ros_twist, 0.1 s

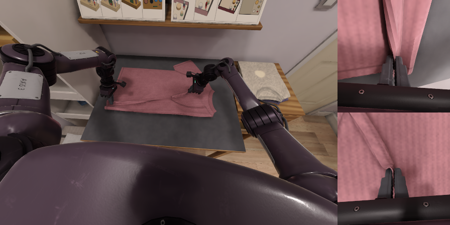R 633 -26 34, 13 35 -93, 98 12 18, 3. L 452 451 25, -34 10 -93, -94 -9 33, 3. Base. Head 11 62. Camera 121 15 661, 46 9 -88, 20 -98 0

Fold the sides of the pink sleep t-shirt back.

right_twist: {linear: {x: 0.000, y: -0.001, z: -0.003}, angular: {x: 0.00, y: 0.00, z: 0.00}}
right_gripper: {position: 0.001}
left_twist: {linear: {x: 0.001, y: -0.004, z: -0.002}, angular: {x: 0.00, y: 0.00, z: 0.00}}
left_gripper: {position: 0.001}
cmd_vel: {linear: {x: 0.000, y: 0.000}, angular: {z: 0.00}}
head: {pan: 0.00, tilt: 0.00}
